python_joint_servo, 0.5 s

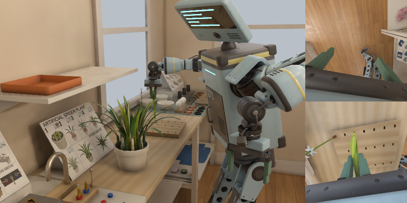R joints 125 97 -116 89 -92 88 101, 313 -651 210, 1 2 -100, -95 32 0, 15. L joints 56 133 -73 136 97 -57 45, 137 524 227, -1 2 -100, 63 -78 -2, 110. Torso joints 504. Base. Camera 517 1375 686, -9 -97 -24, -99 10 -2
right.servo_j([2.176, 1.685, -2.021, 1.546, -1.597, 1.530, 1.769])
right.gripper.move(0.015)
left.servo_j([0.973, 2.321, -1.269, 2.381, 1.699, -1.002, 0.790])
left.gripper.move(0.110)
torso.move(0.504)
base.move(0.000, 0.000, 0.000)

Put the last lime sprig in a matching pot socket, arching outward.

right.servo_j([2.183, 1.689, -1.990, 1.586, -1.600, 1.570, 1.745])
right.gripper.move(0.009)
